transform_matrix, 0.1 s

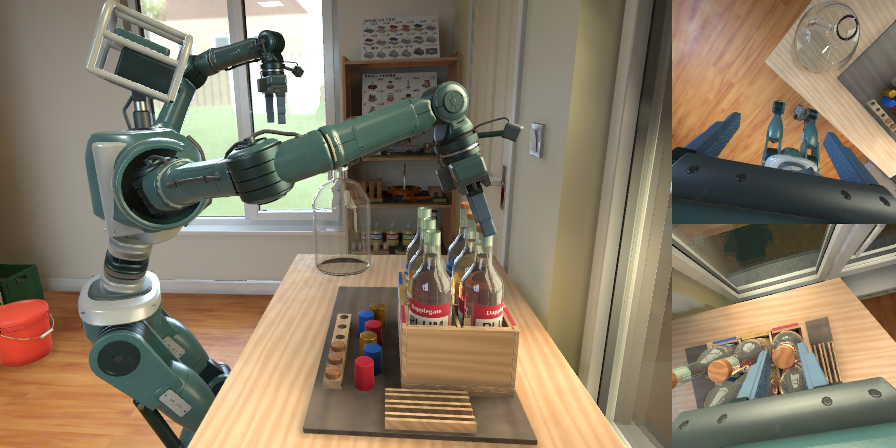R 530 -591 302, 31 -17 -94, -48 -88 0, 36. L 388 151 460, 0 0 -100, 0 -100 0, 110. Base. Camera 30 -1167 509, 36 89 -26, 92 -38 -3
right matrix: 0.819 -0.484 0.309 0.530 -0.452 -0.875 -0.172 -0.591 0.354 0.001 -0.935 0.302; gripper: 0.036
left matrix: 1.000 0.000 0.001 0.388 0.000 -1.000 0.000 0.151 0.001 0.000 -1.000 0.460; gripper: 0.110
base: 0.000 0.000 0.000

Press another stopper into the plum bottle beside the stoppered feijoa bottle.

right matrix: 0.818 -0.484 0.311 0.530 -0.453 -0.875 -0.171 -0.591 0.355 0.000 -0.935 0.313
